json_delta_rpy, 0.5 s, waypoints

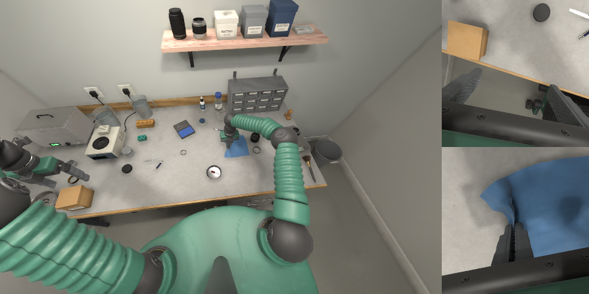R 606 -181 13, 1 0 -100, -7 -100 0, 4. L 419 523 289, 0 0 -100, 0 -100 0, 110. Camera 99 -12 848, 52 -12 -85, -22 -98 0

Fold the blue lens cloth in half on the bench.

{"right": {"position": {"x": -0.3, "y": -5.4, "z": 0.6}, "rotation": {"roll": -0.1, "pitch": 0.1, "yaw": 0.0}, "grip": 0.01}, "left": {"position": {"x": 0.7, "y": -0.3, "z": 0.0}, "rotation": {"roll": 0.1, "pitch": 0.0, "yaw": 0.0}}}
